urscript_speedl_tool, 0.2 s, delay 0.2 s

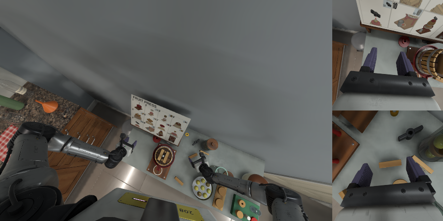R 229 935 -30, -25 78 57, 91 0 40, 85. L -238 782 75, 25 77 59, 92 0 -40, 50. Base. Head 11 69. Camera 1022, 0 93 36, 100 0 0

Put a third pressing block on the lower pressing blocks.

speedl(in_tool([-0.002, 0.003, -0.002, -0.01, 0.02, 0.04]), a=5) # right
rq_move(25) # right
speedl(in_tool([0.000, 0.000, 0.000, 0.00, 0.00, 0.00]), a=5) # left
rq_move(119) # left
set_base([0.000, 0.000, 0.00])
set_head([0.00, 0.00])
